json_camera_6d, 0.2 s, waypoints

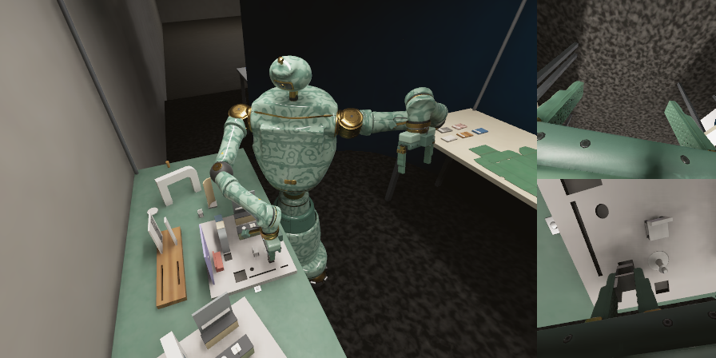R 9 288 1007, 5 79 62, -31 -58 76, 21. L 503 -49 903, 16 90 41, 91 -30 30, 110. Base. Camera 908, -5 -79 -62
{"right": {"position": [0.009, 0.288, 1.007], "rotation": [-0.951, 0.223, -0.215, -0.307, -0.575, 0.758], "gripper": 0.021}, "left": {"position": [0.503, -0.049, 0.903], "rotation": [-0.395, -0.326, 0.859, 0.905, -0.296, 0.304], "gripper": 0.110}, "base": [0.000, 0.000, 0.000]}

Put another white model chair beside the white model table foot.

{"right": {"position": [0.009, 0.293, 1.011], "rotation": [-0.951, 0.225, -0.214, -0.307, -0.582, 0.753], "gripper": 0.011}, "left": {"position": [0.503, -0.050, 0.903], "rotation": [-0.395, -0.326, 0.859, 0.906, -0.296, 0.304], "gripper": 0.110}, "base": [0.000, 0.000, 0.000]}
